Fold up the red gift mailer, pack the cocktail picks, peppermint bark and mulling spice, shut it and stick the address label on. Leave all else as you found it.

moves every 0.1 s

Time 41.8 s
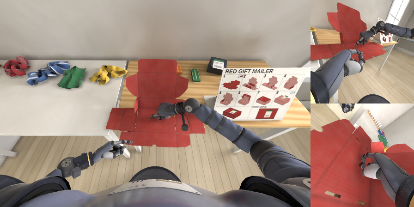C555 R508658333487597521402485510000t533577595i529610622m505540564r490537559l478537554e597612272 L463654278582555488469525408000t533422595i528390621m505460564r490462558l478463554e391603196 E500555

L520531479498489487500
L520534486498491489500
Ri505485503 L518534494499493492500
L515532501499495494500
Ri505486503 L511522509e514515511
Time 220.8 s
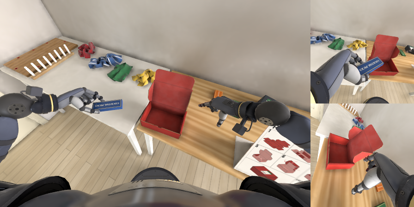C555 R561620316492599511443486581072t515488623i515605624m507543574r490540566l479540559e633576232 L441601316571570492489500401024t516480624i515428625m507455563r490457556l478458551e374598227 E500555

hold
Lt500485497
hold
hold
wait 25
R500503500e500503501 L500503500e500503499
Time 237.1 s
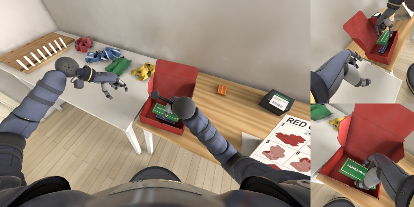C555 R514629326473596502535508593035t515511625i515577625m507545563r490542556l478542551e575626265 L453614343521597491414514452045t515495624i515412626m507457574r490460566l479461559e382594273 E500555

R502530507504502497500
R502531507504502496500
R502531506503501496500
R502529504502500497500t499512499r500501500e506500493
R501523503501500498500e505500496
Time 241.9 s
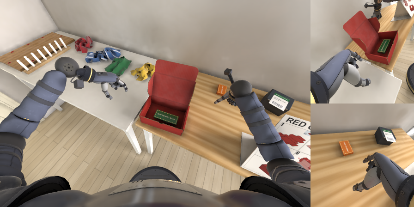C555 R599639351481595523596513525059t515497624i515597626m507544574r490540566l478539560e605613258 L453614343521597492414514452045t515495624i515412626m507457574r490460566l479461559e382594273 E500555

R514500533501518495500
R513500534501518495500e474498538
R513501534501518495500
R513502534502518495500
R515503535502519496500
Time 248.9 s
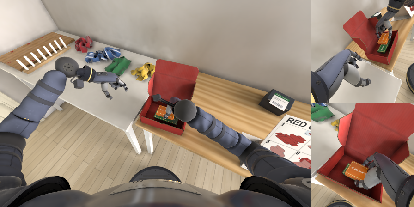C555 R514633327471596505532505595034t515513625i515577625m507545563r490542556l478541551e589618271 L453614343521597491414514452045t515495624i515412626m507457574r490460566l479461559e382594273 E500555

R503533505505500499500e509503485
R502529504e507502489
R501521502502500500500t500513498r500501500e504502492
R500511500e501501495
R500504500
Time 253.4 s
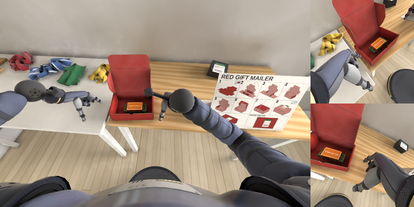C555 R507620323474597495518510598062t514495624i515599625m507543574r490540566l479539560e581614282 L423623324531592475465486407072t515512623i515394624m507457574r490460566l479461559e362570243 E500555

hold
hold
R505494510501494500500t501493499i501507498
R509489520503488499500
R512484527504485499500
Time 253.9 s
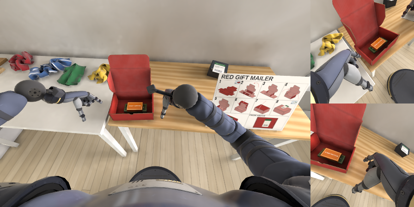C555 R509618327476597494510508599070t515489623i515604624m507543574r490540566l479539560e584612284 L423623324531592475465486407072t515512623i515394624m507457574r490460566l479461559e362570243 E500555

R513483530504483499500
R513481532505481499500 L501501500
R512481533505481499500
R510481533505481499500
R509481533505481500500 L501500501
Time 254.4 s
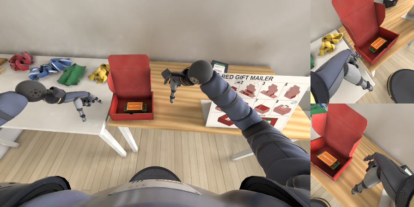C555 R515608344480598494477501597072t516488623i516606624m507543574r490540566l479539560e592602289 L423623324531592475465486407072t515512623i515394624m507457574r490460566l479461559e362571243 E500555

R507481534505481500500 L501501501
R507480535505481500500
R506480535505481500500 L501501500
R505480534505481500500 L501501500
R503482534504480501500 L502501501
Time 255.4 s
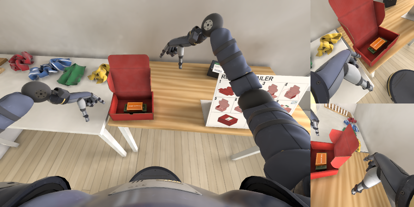C555 R518592379481598495419488557072t516488623i516606624m507543574r490540566l479539560e582581307 L425625325531592475465486407072t515512623i515394624m507457574r490460566l479461559e364575245 E500555

R481496519502484501500 L509508502
R477499511501488500500 L509509502
R472501505501491500500 L508509502
R468503502501493500500 L507509502
R464503500500495500500 L505509501
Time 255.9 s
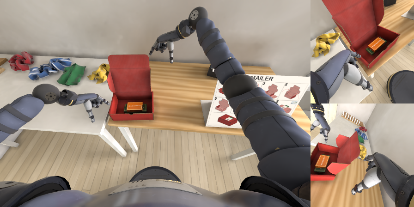C555 R504591385482598492408486538072t516488623i516606624m507543574r490540566l479539560e566573314 L430630326531592474465486407072t515512623i515394624m507457574r490460566l479461559e366581247 E500555

R460502499500496500500 L502509500
R455502497500496500500 L500509500
R454501495501497500500 L499509500
R466498492501498500500 L500508500
R483497489 L500506499
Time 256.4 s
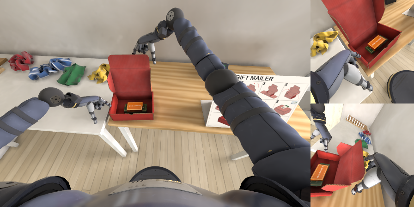C555 R483592382483598491406486532072t516488623i516606624m507543574r490540566l479539560e552570316 L431634327531592475465486407072t515512623i515394624m507457574r490460566l479461559e367584247 E500555

R495495484 L501503499500500501500
R500496478
R501499465500499500500e525522494 L501503500
R501503453501497499500
R502506445501496499500m499501501
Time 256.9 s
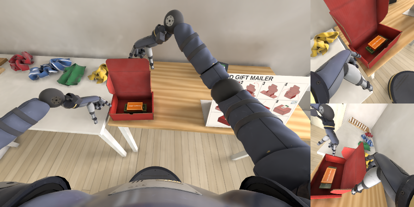C555 R481590367483598493406486530072t516488623i515606623m507543572r490540566l479539560e561579313 L430635327531592476465487407072t515512623i515395624m507457574r490460566l479461559e367584247 E500555

R502510444501496499500
R502511446502496499500m499500502
R502510449502495499500
R501513457503496498500
R501516464503496497500m501500500
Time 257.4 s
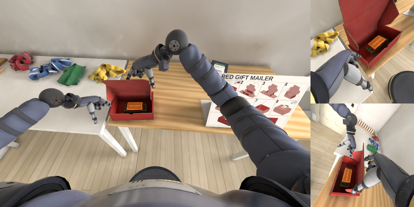C555 R482595340486599497403487522072t515488623i515606623m505543575r490540566l479539560e572592305 L430634327531592476465488407071t515512623i515395624m507457574r490460566l479461559e367584247 E500555

R501520471503497496500i501499501
R500524474503498496500 L500502499
R500526477502499497500 L498497501498500501500
R500528477501499498500 L496490503497500502500
R501530478500501499500i500499500 L495479509496501504500
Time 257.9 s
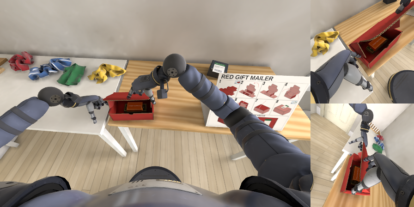C555 R483607326491600502402491519072t515488623i515605624m506543575r490540566l479539560e576600299 L430633327530592474466485407072t515512623i515394624m507457574r490460566l479461559e367583248 E500555

R501531478500504499500 L496472516494501507500
R500531480500505500500 L501470529492500509500
R500531482500506500500i500502499 L506473541490500510500
R500530485500507500500i501504499 L512479547490500511500
R500527487500507500500i501505498 L518486546492499511500
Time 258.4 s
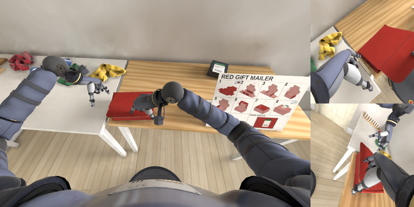C555 R483624316491600503405491528070t515488623i515602625m507543575r490540566l479539560e580610288 L430619343516591461469467411072t515513623i515394624m507457574r490460566l479461559e378588272 E500555

R500524489500507500500i501505498 L530494538496498510500
R499521490500507500500 L542502530499497508500
R498519491500508500500 L550508523501497506500
R498518492500508499500i500504498 L551513518501496505500
R499513495500506499500i500505498 L547521508504496502500
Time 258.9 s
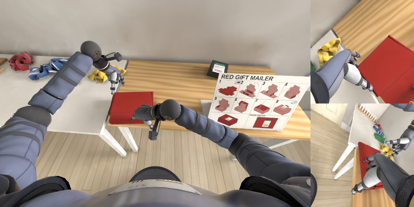C555 R482635311492600504410491542071t515488623i515604624m507543575r490540566l479539560e580617279 L451621359505590457478459411072t515513623i515394624m507457574r490460566l479461559e399589295 E500555

R499506498500504500500 L540529499509496500500
R499502499 L528533493513497498500
L517532491514498497500
L508526491513499497500
L504519493511500497500
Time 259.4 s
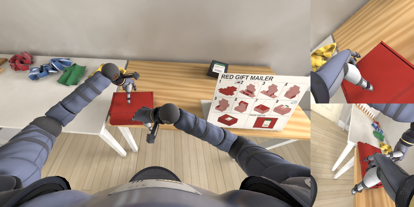C555 R482636310492600504411491545072t515488623i515606624m507543575r490540566l479539560e580618277 L465636357509597477482479404072t515513623i515394624m507457574r490460566l479461559e401600288 E500555

L502510496506500498500
hold
Ri500501500
L500501499500500500500
Lt501499500
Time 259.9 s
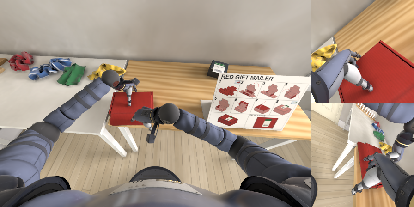C555 R482637310492600504411491545072t515488623i515606624m507543575r490540566l479539560e580618277 L466638356511598482482484403072t514513623i515394624m507457574r490460566l479461559e399602285 E500555

R500500499i500499500
R497503496499505499500 L500502498501500500500t501499501
R495508492498509498500 L500502496
R493512489498512497500 L500502495501500500500
R493515489498512496500 L500503496
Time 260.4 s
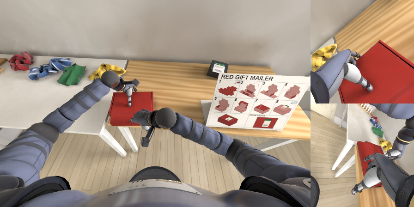C555 R480639308494600503416494555072t515488623i514606623m507543575r490540566l479539560e576621274 L466638355511598483482485403072t515513623i515394624m507457574r490460566l479461559e399602284 E500555

R494519490497513496500 L500503498501500500500
R496524492497512495500 Lt502498501
R497527496497508496500i503496502
R499526501 L500504499499500500500t502497501
R501520505i501495502 L501503499498500500500
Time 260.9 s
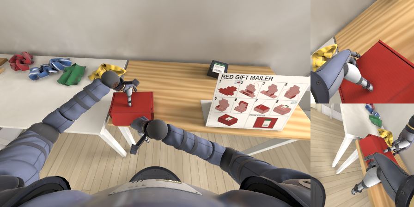C555 R478649304499600501426498567072t515488623i517606624m507543575r490540566l479539560e571626268 L466638355511598483482485403071t515512623i515394624m507457574r490460566l479461559e399602285 E500555

R501513510 L501501500495500501500
R500505513500501499500 L501498502491500502500t502499501
R500500516i498502499 L501495503487499503500t502500500
R500493516500502500500 L501494504484500503500t499501500
R500488515i497503498 L501494503483500503500t498502500i501506503
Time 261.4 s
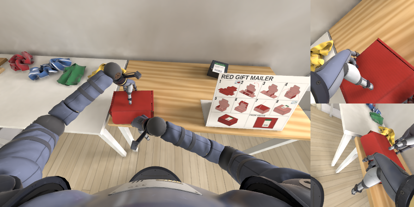C555 R478652309500600500426500568069t515488623i518599626m507543575r490540566l479539560e570625270 L466636356508593465483467407073t517511624i515388621m507457574r490460566l479461559e404599292 E500555

R500483514i496504498 L501494502484500503500i501509504
R501480513 L501495502485501503500i501511504
R500477511500503499500i496504499 L501496502485501503500i501512505
R499476509499504498500i497502499 L502496503484500503500i501512504
R497476508497508497500i497500499 L502496502486500502500i501512504
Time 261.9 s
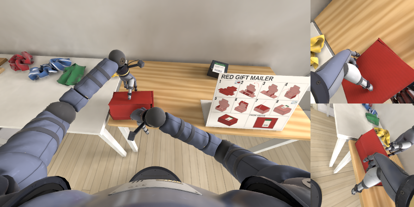C555 R478641314501600499428501570069t515488623i515600625m507543575r490540566l479539560e566623276 L466633357503581442486443419073t515512623i515391622m507457574r490460566l479461559e415593301 E500555

R496479507495512496500 L501497502489501502500
R494482506493515495500i499501500 L501498500493501501500i500510504
R492486507492517494500i499501500e472488520 L500498499496500501500i500510503
R491489508492518494500i500501500e477481527 L500499499498500500500
R492491508492518494500e482478528
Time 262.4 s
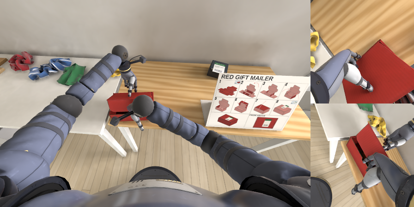C555 R474634316508599486449516585067t515488623i515596626m507543575r490540566l479539560e553618285 L467632358502574433487434426071t515514622i515399625m507457574r490460566l479461559e420589305 E500555

R493493508491517495500e484477526 Li500504501
R493493508490517496500e485477524 Lt500496502i500501501
R493494508490516497500e485479520 Lt500495502i501500500
R493495508491514497500e487482516 Li501499500
R495496506494510498500e492486512 L500501498502500500500t500495502i500499500
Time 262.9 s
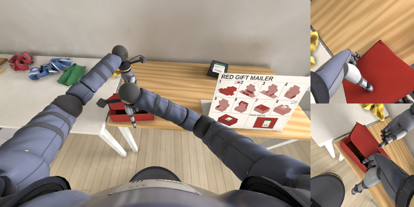C555 R471631319509594466476535591067t515488623i515595626m507543575r490540566l479539560e546607296 L467632358502574432487433427071t515514622i515398625m507457574r490460566l479461559e420589305 E500555

R498497505497506499500e497490509 L500502498504500499500
R500496504i500503499e501491507 L499505495510500498500t501496501i500501500e481508488
R500495504m499500499e503491507 L498507493515500498500i501499500
R500495503501500501500e505492507 L498508492514500498500t501496501
R501497503503499501500i500505499e508493507 L499508493511500497500i500497499
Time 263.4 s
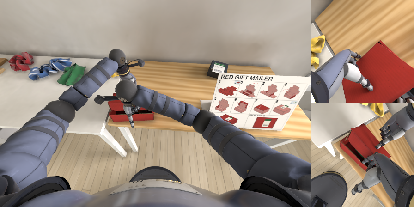C555 R470630318508593464480537591066t515488623i515593626m506543574r490540566l479539560e546604299 L467632357504584445485447417070t516512623i516397625m507457574r490460566l479461559e412593301 E500555

R503499504509496502500e515492509 L499508494508501498500
R505501504513493504500m501500500e522491509 L499507495506500499500i499498499
R506503503514493505500i500508498e524495505 L499507496504500500500
R506503503513494504500 L499506497503500500500t500499500
R503502502508496503500i499510497
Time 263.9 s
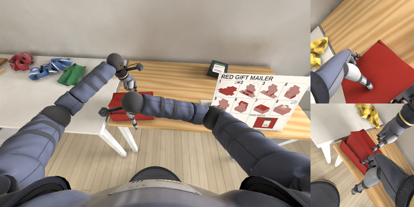C555 R472632318506599484469517593065t515488623i517593627m507543574r490540566l479539560e555601301 L466634356505588452484454413069t516510623i515396624m507457574r490460566l479461559e409595297 E500555

Ri498510497 Lt499501499i500498499
Lt499503498
R500498504501500500500 Lt498505498
Ri498509498 Li500497499
Lt499503499
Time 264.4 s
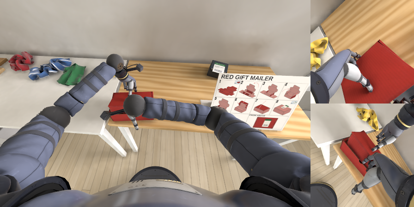C555 R472632318505599486466514593067t515488623i516595626m507543574r490540566l479539560e557602301 L466634356505588453484454412073t515514621i515395624m507457574r490460566l479461559e408595297 E500555

hold
hold
Li500501501
hold
R501499502 L500502499502500500500
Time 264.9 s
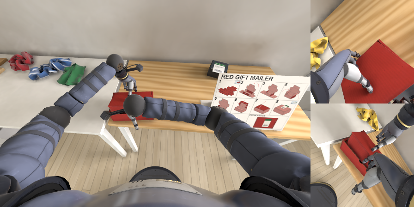C555 R472632318505599486466515593067t515488623i515596626m507543574r490540566l479539560e557602301 L466634356505588453484454413075t515516620i515394623m507457574r490460566l479461559e408595297 E500555

R502500500502499501500 L500502498503500499500
R503500496502497501500i499507498 L499503497505500499500
R503500492503495501500 L499504497507500499500
R504498490503493501500 L499505497509500498500
R505497489503491501500 L499505497510500498500
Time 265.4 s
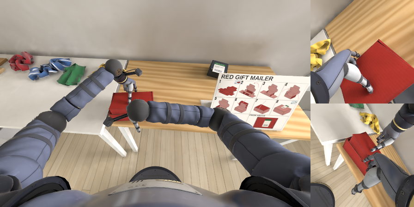C555 R474632314504599491458510590070t515488623i514603624m507543574r490540566l479539560e560602300 L466636355507593463483465408076t515516620i515394623m507457574r490460566l479461559e405597293 E500555

R506495491503488502500i501503500 L499505497512500498500
R506493495503486502500 L499506497513500498500
R506492499503486501500i501502500 L499506497513500497500
R505491501502487501500i500501500 L499505498511500497500
R505491502500489501500 L499505498509500498500
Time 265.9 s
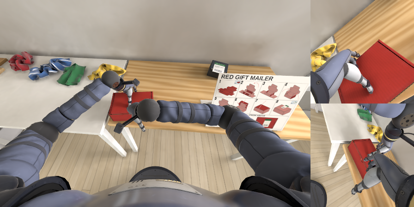C555 R476628313503600496438505578072t516488623i515606624m507543574r490540566l479539560e568600301 L466639355511598483482485403076t515517620i515394623m507457574r490460566l479461559e399601285 E500555

R504492503500490500500 L499504499508500499500
R503494503500493500500 L500503499
R501497501 L500501499502501500500
R500499500 Lt498499500
hold
hold
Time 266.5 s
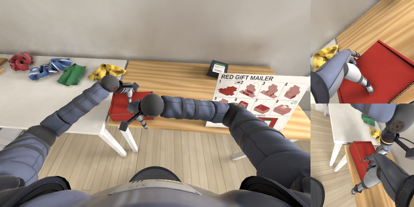C555 R477626314503600496432505573072t516488623i515606624m507543574r490540566l479539560e571597302 L466639355512599489482491402076t514517620i515394623m507457574r490460566l479461559e397603282 E500555

hold
hold
hold
hold
hold
hold
Lt497499500
hold
hold
hold
Lt498499501
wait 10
Lt499498500
hold
hold
Lt499499501
hold
hold
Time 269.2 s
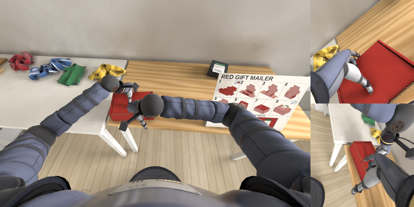C555 R477626314503600497432505573072t516488623i515606624m507543574r490540566l479539560e571597302 L466639355512599489481491402076t515517620i515394623m507457574r490460566l479461559e397603282 E500555

hold
hold
hold
hold
hold
hold
hold
hold
hold
hold
hold
hold
hold
hold
hold
Lt499499500
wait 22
R512498501 L499487500501499499500t499495503i500504502
R526496502e527493497 L498474502502499498500t500484504i500516502
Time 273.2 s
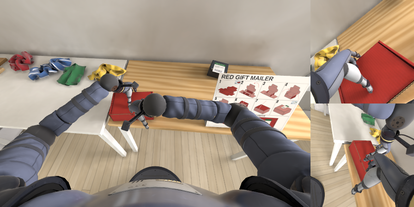C556 R481626314504600497432505573072t516488623i515606624m507543574r490540566l479539560e573597301 L466636355513599489482492402071t514514622i515397624m507457574r490460566l479461559e397602282 E500555

R539494503 L496467506506498495500t501484504i500517502
R546492503499500500500 L494469510511496492500t501486502i500512500
R549491503 L492474513513495489500i500510500
R548491503499501499500 L491481513513495489500i500511500
R548492503 L494490508508496493500t500497498i500511500
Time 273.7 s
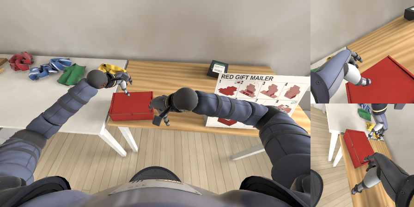C555 R505621316504600496432506573072t516488623i515606624m507543574r490540566l479539560e596591295 L463622361528596509490513401043t515496625i515420626m507457574r490460566l479461559e391601278 E500555

R548492503 Lt500492499i500505499
R549492503 Lt500489500i500504500
R548492503e541475469 Lt500488500
R540493503500501499500e534477473 Lt500497500i500505500
R530494502 L499500500t501484498i502519496m500500498r500500498l500499499
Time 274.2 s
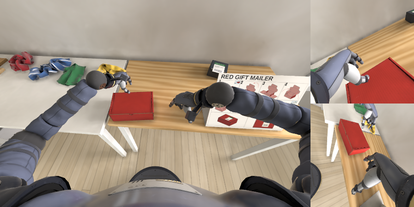C555 R528617317504600496433506574072t516488623i515606624m507543574r490540566l479539560e618580280 L462622361529595510491514401026t515484624i515428625m507457574r490460566l479461559e391601277 E500555

R516497501 L499500500t500499500i500501500m500500501r500500501l500500501
R506499501499500500500 Lt500499500i500494501r500500501l500500501
hold
hold
hold
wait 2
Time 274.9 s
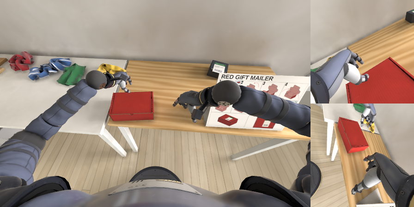C555 R531617317505600495433507574072t516488623i515606624m507543574r490540566l479539560e621578276 L463622361529595510491514401024t515480624i516426626m507457575r490460566l479461560e391601277 E500555

L503501500501502499500e498497500
L507501501502504497500
L510502501502507496500
L514502501503509494500
L517501502505511492500e498500499
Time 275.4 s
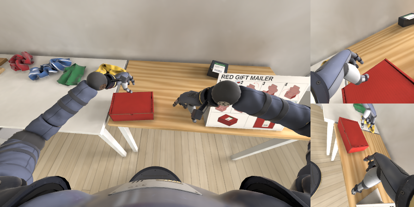C555 R531617317505600495433507574072t516488623i515606624m507543574r490540566l479539560e621578276 L467623362535593510482517403024t515480624i516426626m507457575r490460566l479461560e391601277 E500555

L519499503507512489500e498499498
L519497505509511487500e498500498
L517495506511509486500e499501497
L513493509512507485500e499501497
R500500500 L508490512514504484500e499501497
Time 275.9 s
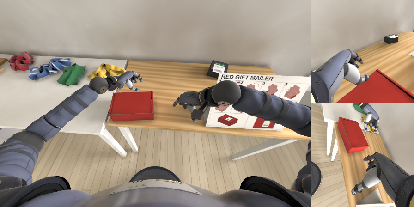C555 R531617317505600495433507574072t516488623i515606624m507543574r490540566l479539560e621578276 L477621365557580517472539412024t515480624i516426626m507457575r490460566l479461560e390601276 E500555

L501488516516500484500
L493488519517495484500
L485488522517491485500
L477490523516487487500e500502497
L469492524515484490500e501504496
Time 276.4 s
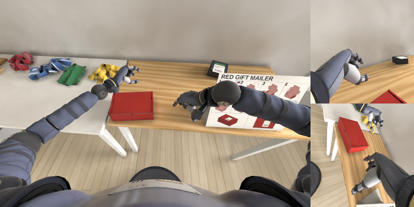C555 R531617317505600495433507574072t516488623i515606624m507543574r490540566l479539560e621578276 L472613377572554544494568427024t515480624i516426626m507457575r490460566l479461560e389601274 E500555

L464496523513481492500e501504496
L461499521511480494500e500502497
L460502517509480496500e500502498
L462503514508481498500e500502498
L466504511506483499500e501502499
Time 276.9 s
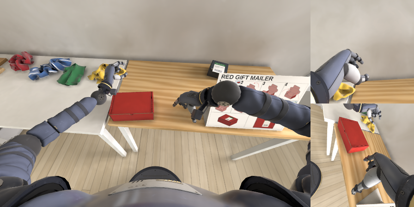C555 R531617317505600495433507574072t516488623i515606624m507543574r490540566l479539560e621578276 L452612388555536576524580445024t515480624i516426626m507457575r490460566l479461560e389602273 E500555

L472504507504486499500e501501499
L479503504502490500500e500501499
L488502502501494500500e500501499
L495501501e500501500
Le501500500
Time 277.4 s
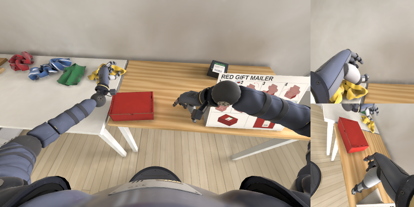C555 R531617317505600495433507574072t516488623i515606624m507543574r490540566l479539560e621578276 L442614391542532585532582453024t515480624i516426626m507457575r490460566l479461560e389602272 E500555

hold
hold
hold
B501500495
B504500484
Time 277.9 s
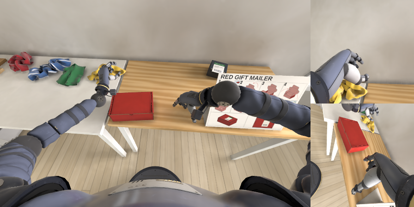C555 R531617317505600495433507574072t516488623i515606624m507543574r490540566l479539560e621578277 L442614391542532585532582453024t515480624i516426626m507457575r490460566l479461560e389603272 E500555

B508500471
L503500501 B511500460
R502501501 B513499451
L502500501 B516499441
B518499434
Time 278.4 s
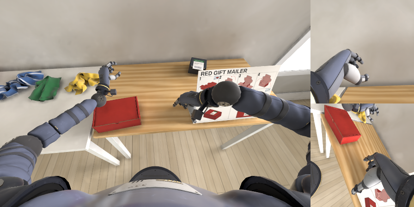C555 R532617317505600495433507574072t516488623i515606624m507543574r490540566l479539560e620578278 L442614391543532585532582453024t515480624i516426626m507457575r490460566l479461560e388603269 E500555

B519499429
R501500500 L501500501 B519499425
B520499422
B520498422
B520499424
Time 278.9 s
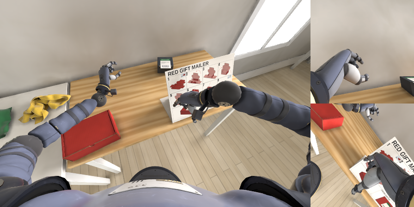C555 R532617317505600495433507574072t516488623i515606624m507543574r490540566l479539560e620578278 L442614391543532585532582453024t515480624i516426626m507457575r490460566l479461560e388603268 E500555

B518499430
B517499436
B514499442
B512499452
L499500499 B509499463
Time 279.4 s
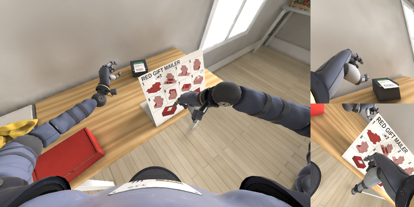C556 R532617317504600495433507574072t516488623i515606624m507543574r490540566l479539560e621578277 L442614391542532585532582453024t515480624i516426626m507457575r490460566l479461560e388603270 E500555

R499499500 B506499474
R498500500 L497500499 B503499487
L497499498
hold
hold
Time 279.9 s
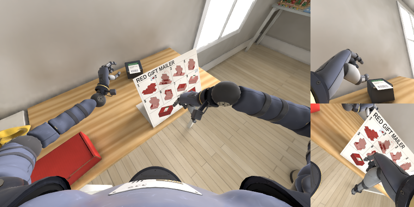C555 R531617317505600495433507574072t516488623i515606624m507543574r490540566l479539560e622578276 L442614391542532585532582453024t515480624i516426626m507457575r490460566l479461560e389603272 E500555

hold
hold
hold
R499499500
hold
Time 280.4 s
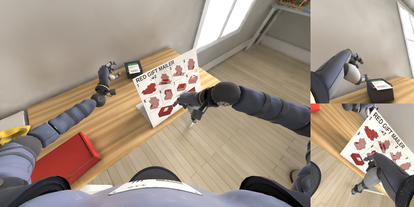C555 R531617317505600495433507574072t516488623i515606624m507543574r490540566l479539560e621578276 L442614391542532585532582453024t515480624i516426626m507457575r490460566l479461560e389603272 E500555

hold
L510509504499500500500 B500500500
L521520508498500499500
L530529512497500499500
L534533514497500499500
